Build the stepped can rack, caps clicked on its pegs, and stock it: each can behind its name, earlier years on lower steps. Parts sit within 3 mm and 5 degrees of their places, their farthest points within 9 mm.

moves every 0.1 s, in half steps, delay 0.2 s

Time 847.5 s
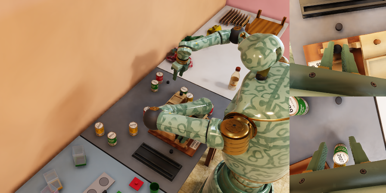C544 R554761559493599509573499568046e628689566 L549773452460588475446500584017e514704428

L495522496
L495526496
L495528496
hold
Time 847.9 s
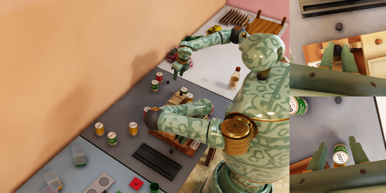C544 R554760559493599509573499568046e628689566 L549774452459588475446499584017e514705428

hold
L497514497
L500504500501500498511e498510493
R499498502 L500500500501500498500
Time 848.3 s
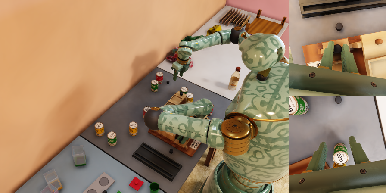C544 R554761559493599509573499568046e628690566 L549774452459587474446499584017e514705428

hold
L501498498
R499500502502498501500 L501496498
R491510514503496503500 L501484498503496497500
